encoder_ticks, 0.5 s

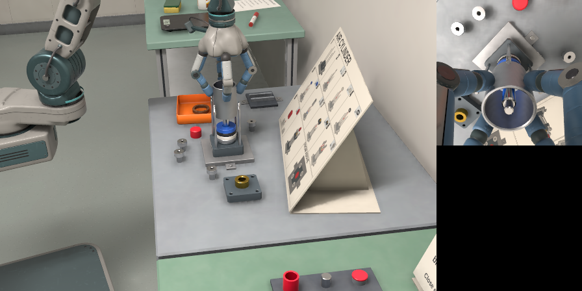R joints 30 2 21 78 -1 81 -17, 557 -304 177, 0 0 -100, 97 -25 0, 51, tips 0 -35 156, 35 0 157, 0 35 157, -35 0 157. Torso joints 525. Base. Camera 98 -1490 767, 30 81 -51, 93 -37 -4
2395,2065,2287,2937,2040,2968,1857,51,0,-35,156,35,0,157,0,35,157,-35,0,157,525,0,0,2048

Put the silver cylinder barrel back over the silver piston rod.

2394,2067,2289,2981,2041,2919,1855,36,0,-22,152,15,1,149,0,14,149,-14,1,149,525,0,0,2048
